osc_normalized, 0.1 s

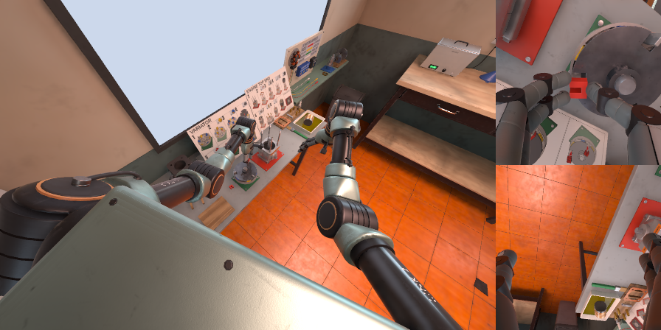R 637 -62 291, 9 2 -100, 2 100 2, 126, tips 0 -75 146, 12 74 147, -12 74 147. L 600 251 126, 0 -4 -100, -99 -17 1, 15, tips 0 16 146, 12 -15 147, -12 -16 146. Base. Camera 120 31 854, 51 23 -83, 41 -91 0

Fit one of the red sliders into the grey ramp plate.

[0.000, 0.000, 0.000, 0.000, 0.000, 0.000, -1.00, 0.000, 0.000, 0.000, 0.000, 0.000, 0.000, 0.000, 0.000, 0.000, 0.004, 0.000, -0.034, 0.000, 0.000, 0.000, 1.00, 0.000, 0.000, 0.000, 0.000, 0.000, 0.000, 0.000, 0.000, 0.000, 0.000, 0.000, 0.000]
